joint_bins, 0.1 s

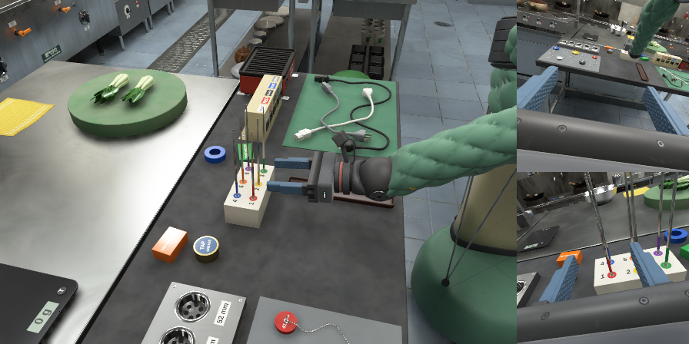R joints 115 -10 129 124 62 -36 18, 530 -759 140, 1 -99 -13, -100 -1 0, 67. L joints 52 39 -29 108 120 -60 140, 750 102 322, 2 -99 -11, -100 -2 -1, 110. Torso joints 565. Camera 1166 -630 677, -75 -20 -63, -25 97 -1

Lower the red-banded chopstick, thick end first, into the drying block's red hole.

141 123 125 131 111 160 133 226 128 128 128 128 128 128 128 255 129
